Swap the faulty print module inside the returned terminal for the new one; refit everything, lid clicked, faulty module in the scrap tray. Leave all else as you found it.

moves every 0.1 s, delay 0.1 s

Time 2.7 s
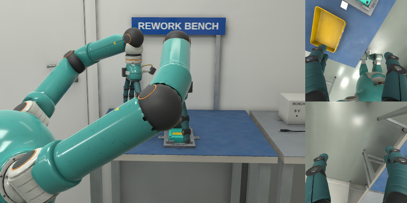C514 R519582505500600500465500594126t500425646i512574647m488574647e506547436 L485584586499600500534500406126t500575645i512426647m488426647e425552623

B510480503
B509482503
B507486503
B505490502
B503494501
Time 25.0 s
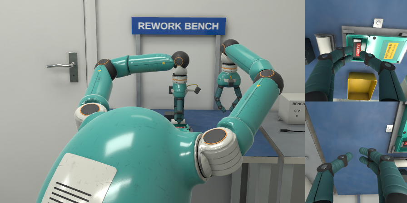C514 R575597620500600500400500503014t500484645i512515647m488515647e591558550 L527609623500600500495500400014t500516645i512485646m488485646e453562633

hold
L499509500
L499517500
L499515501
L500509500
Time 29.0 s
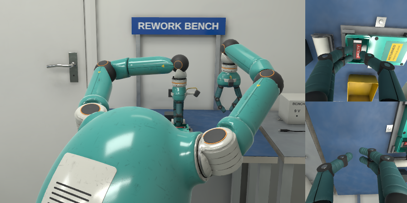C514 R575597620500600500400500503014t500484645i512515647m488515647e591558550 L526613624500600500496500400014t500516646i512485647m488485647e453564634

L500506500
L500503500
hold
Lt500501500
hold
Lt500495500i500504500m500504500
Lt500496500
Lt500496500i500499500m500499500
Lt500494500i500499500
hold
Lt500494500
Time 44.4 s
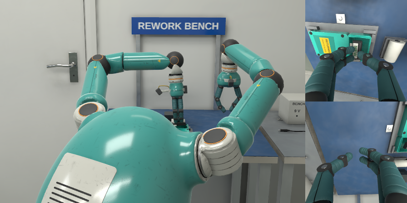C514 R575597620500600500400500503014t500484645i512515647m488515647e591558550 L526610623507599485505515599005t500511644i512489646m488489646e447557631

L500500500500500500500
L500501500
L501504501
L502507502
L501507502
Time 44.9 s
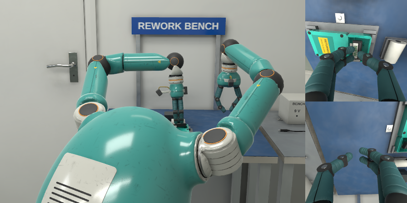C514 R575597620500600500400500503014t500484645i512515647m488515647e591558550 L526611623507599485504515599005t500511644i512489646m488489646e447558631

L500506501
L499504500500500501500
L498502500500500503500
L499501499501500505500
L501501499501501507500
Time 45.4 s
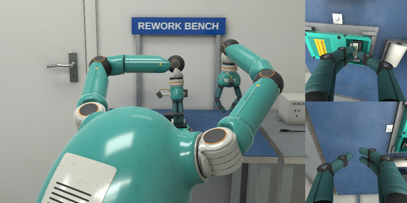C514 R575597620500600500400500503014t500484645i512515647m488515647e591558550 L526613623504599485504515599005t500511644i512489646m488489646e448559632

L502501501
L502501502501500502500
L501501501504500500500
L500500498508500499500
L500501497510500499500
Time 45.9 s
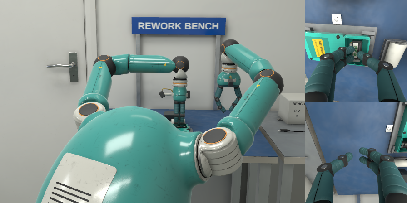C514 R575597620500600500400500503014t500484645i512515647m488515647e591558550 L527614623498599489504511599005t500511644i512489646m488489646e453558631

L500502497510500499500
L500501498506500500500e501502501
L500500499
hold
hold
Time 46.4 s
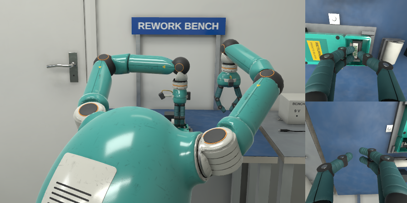C514 R575597620500600500400500503014t500484645i512515647m488515647e591558550 L527614623499600501504499600005t500511644i512489646m488489646e453557631

Lm500505498
Lt500504500i500495500m500495500
L500499500t500525502i500477502m500477502
L500497500t500539501i500468502m500468502
L500487500t500535500i500465500m500465500
L499481501500501500500t500533500i500468499m500467499
L500481504500508500500t500512499i500482498m500482498
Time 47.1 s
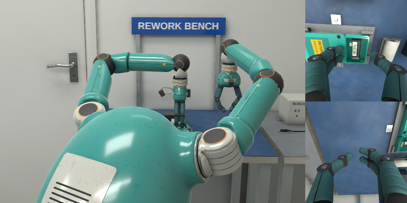C514 R575597620500600500400500503014t500484645i512515647m488515647e591558550 L527610623499600501504499600071t500546646i512458648m488458648e453556630

L500486507500515500500t500503500i500494499m500495499
L501493508500518500500i500501500m500501500
L501497509500518500500i500502500
L501499510500518500500t500499500
L500499510500519500500
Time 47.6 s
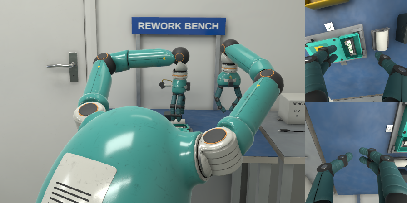C514 R575597620500600500400500503014t500484645i512515647m488515647e591558550 L527605627499600500533500594087t500553645i512449646m488448646e453556630

L500500511500519500500
L500500512500518500500
L501500513501518500500
L501500513501519500500
L501500513500519500500
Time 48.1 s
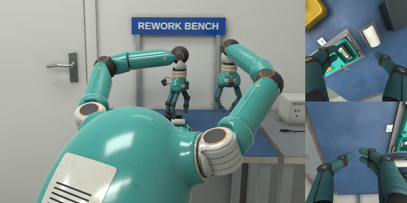C514 R575597620500600500400500503014t500484645i512515647m488515647e591558550 L527605633500600501564500577086t500552645i512449646m488448646e453559632

L500500513500518500500
L500500513500518500500e501500500
L500501512500518500500
L501501511500519500500
L501502510500519500500
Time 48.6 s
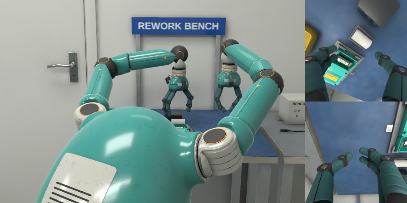C514 R575597620500600500400500503014t500484645i512515647m488515647e591558550 L527605640500600500587500550086t500552645i512449646m488448646e454560632

L501503509500519500500
L500504508500518500500
L500506507501518500500
L500508507501518500500
L500510505500519500500
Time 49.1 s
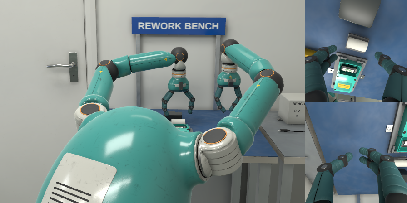C514 R575597620500600500400500503014t500484645i512515647m488515647e591558550 L527608645500600500599500516086t500552645i512449646m488448646e454563633

L500511503500517500500
L500507501500510500500
hold
L500500500
L500500500500500500500
hold
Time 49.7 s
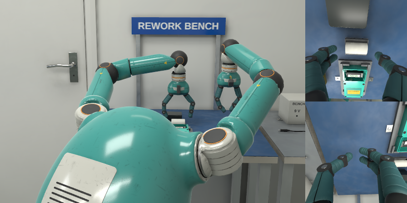C514 R575597620500600500400500503014t500484645i512515647m488515647e591558550 L527611646500600500600500496086t500552645i512449646m488448646e454566634

L500502500t500497500i500505500m500505500
L500512500t500489500i500513500m500513500
L500522500
L500521501t500491500i500512500m500512500
L500515501t500495500i500510500m500511500
L500508500t500496500i500505500m500505500
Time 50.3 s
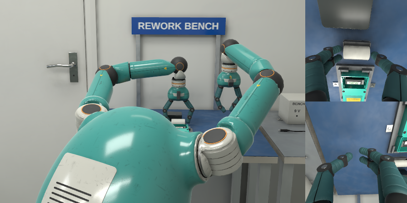C514 R575597620500600500400500503014t500484645i512515647m488515647e591558550 L527618646500600500600500496064t500542645i512461646m488461646e453569635

Lt500498500i500501500m500501500
Lt500490499i500505500m500504500
L500501500t500484497i500510498m500510498
Lt500482497i500512498m500512498
Lt500482497i500514498m500514498
Lt500482497
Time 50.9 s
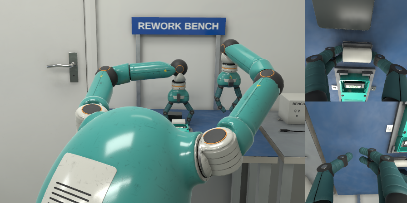C514 R575597620500600500400500503014t500484645i512515647m488515647e591558550 L527620646500600500600500496059t500540645i512464646m488464646e453570636

hold
hold
L500491500e499494498
L500481499e500488496
L499471494501500498500
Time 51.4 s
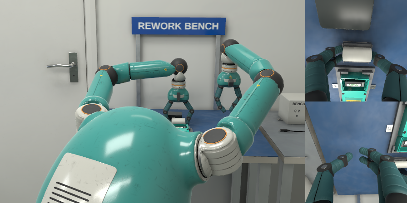C514 R575597620500600500400500503014t500484645i512515647m488515647e591558550 L527617646500600500600500496059t500540645i512464647m488464646e453569635

L499468486502500497500
L498478470503500496500
L496492456503500496500
L496502455503500496500
L497507462502500496500
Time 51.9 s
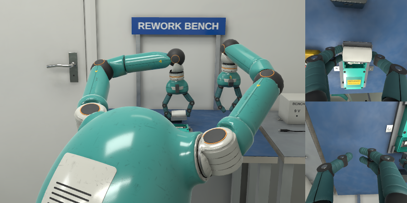C514 R575597620500600500400500503014t500484645i512515647m488515647e591558550 L526607631506600505600494496059t500540645i512464647m488464646e450562633

L498506477
hold
hold
hold
L500503500
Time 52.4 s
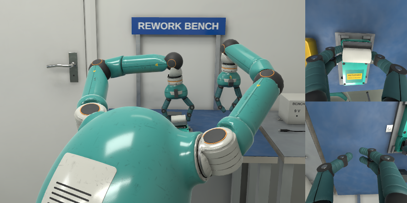C514 R575597620500600500400500503014t500484645i512515647m488515647e591558550 L526609623509599507600491496059t500540645i512464647m488464646e448562633

L500505499
L500505499
L500504499
L499502499
L498500498
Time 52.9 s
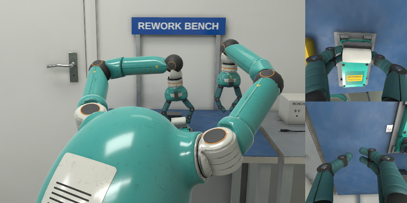C514 R575597620500600500400500503014t500484645i512515647m488515647e591558550 L526611623509599506600491496059t500540645i512464647m488464646e448563634

L497500497
L497500498
L499501499498500503500
L500502499496500505500
L501503499496500506500e509497499
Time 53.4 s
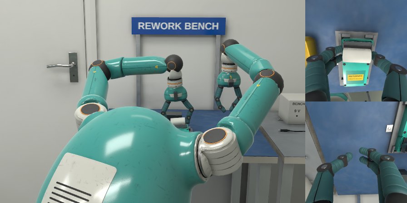C514 R575597620500600500400500503014t500484645i512515647m488515647e591558550 L525611622507600505600493496059t500540645i512465647m488465647e448563634

L501504500496500506500
L500504500497500504500
L500504500499500502500
hold
hold
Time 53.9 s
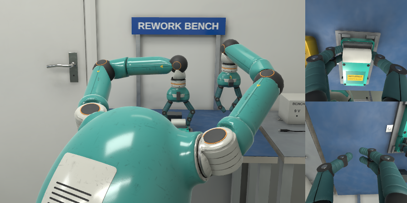C514 R575597620500600500400500503014t500484645i512515647m488515647e591558550 L525613622500600500600500496059t500540645i512465647m488465647e451563633

Lt500486498i500510498m500510498
L500501499t500495500i500503500m500503500
L500500499t500501500i500499500m500499500
L500498499t500502500i500498500m500498500
L500490499t500503500i500497500m500497500
L500480501t500504500i500496500m500496500
L499476509t500511500i500487500m500487500
L499478520t500514500i500483500m500483500
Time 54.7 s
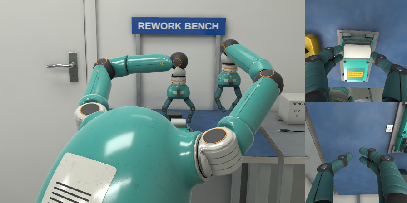C514 R575597620500600500400500503014t500484645i512515647m488515647e591558550 L525608622500600500600500496066t500544645i512461647m488461647e452561633

L499487534t500510500
L498496544
L498500549
L498500549
L498501549i500499500m500499500
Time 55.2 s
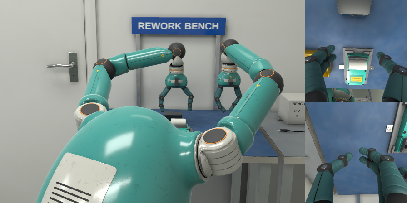C514 R575597620500600500400500503014t500484645i512515647m488515647e591558550 L524602642500600500600500496094t500556646i512445647m488445647e452562633

L498503548e510502500
L498513541
L499522532
L500517518
L500506505
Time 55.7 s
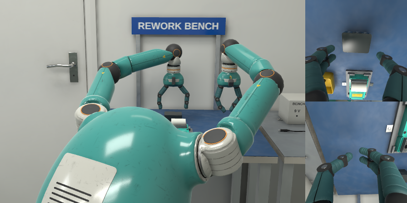C514 R575597620500600500400500503014t500484645i512515647m488515647e591558550 L523607665500600499600500496095t500557646i512444647m488444647e457566634

hold
L500500500
L500503501t500496500i500504500m500504500
L500514500t500488500i500512500m500512500
L500525500
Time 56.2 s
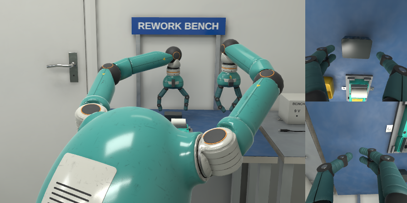C514 R575597620500600500400500503014t500484645i512515647m488515647e591558550 L523609667500600500600500496094t500556646i512445647m488445647e457567635

L500525500t500491500i500512500m500512500
L500518500t500502500i500500499m500504500
L500510500t500495501i500507500m500508500
Lt500481499i500517499m500516499
Lt500470495i500524497m500523497
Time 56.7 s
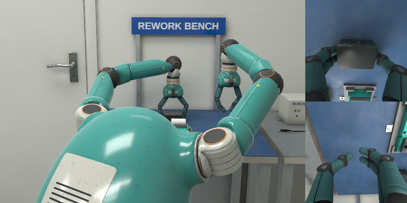C514 R575597620500600500400500503014t500484645i512515647m488515647e591558550 L523619666500600500600500496076t500548646i512455646m488456647e455571636

hold
Lt500466492i500528495m500528495
hold
Lt500467493
Lt500468493
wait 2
L500491500
L500483500
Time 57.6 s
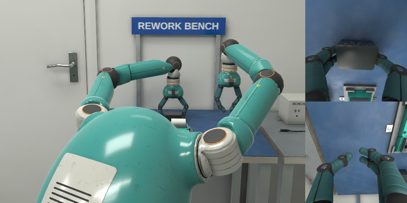C514 R575597620500600500400500503014t500484645i512515647m488515647e591558550 L523619666500600500600500496072t500546646i512457646m488457647e455571636

L500479499
L500478499
L500470498
L500466493
L502473477
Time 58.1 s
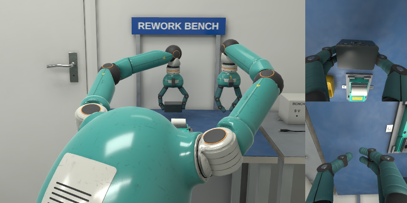C514 R575597620500600500400500503014t500484645i512515647m488515647e591558550 L523605666500600500600500496072t500545646i512457646m488457647e457566635

L503486461e492489497
L502494453e488492498
L502498450499500500500e490493498
L503500450
L503501451
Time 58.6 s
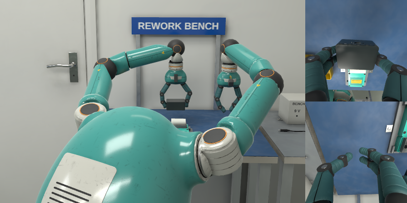C514 R575597620500600500400500503014t500484645i512515647m488515647e591558550 L524599643500600500600500496072t500545646i512457646m488457647e453561633

L503503451
L502507455
L501514473
L501520492
L500515500
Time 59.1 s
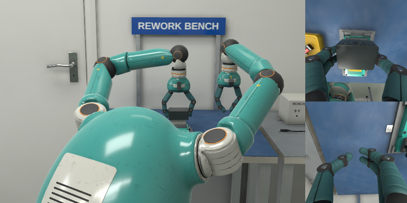C514 R575597619500600500400500503014t500484645i512515647m488515647e591558550 L526604622500600500600500496072t500545646i512457646m488457647e453560632

hold
hold
hold
L500505500
L500509500
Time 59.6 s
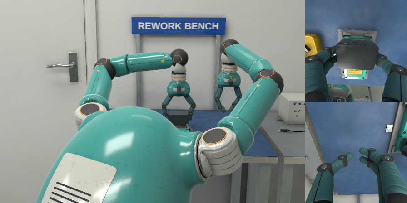C514 R575597620500600500400500503014t500484645i512515647m488515647e591558550 L526607622500600500600500496072t500545646i512457646m488457647e453561633

L500510500
L500510500e499500500
L500508500
L500506500
L500507500
